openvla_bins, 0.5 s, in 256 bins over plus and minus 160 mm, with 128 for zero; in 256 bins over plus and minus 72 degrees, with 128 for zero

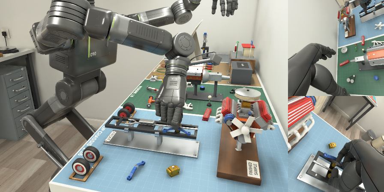R 90 84 662, 4 93 37, -30 36 -88, 8, tips 17 31 105, 18 63 105, 7 44 74, -10 40 66, -22 39 59. L 308 -344 1000, 2 93 37, -12 -37 92, 96, tips 15 12 123, 21 -106 124, 4 -106 125, -13 -107 122, -28 -104 102. Base. Camera 1181, -2 -93 -38

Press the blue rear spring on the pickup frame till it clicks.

128 99 115 128 128 128 29 128 128 129 128 129 129 128 128 128 128 128 128 128 128 128 129 129 127 128 128 128 255 128 128 128 128 128 128 128 128 128 128 128 128 128 128 128 128 128 128
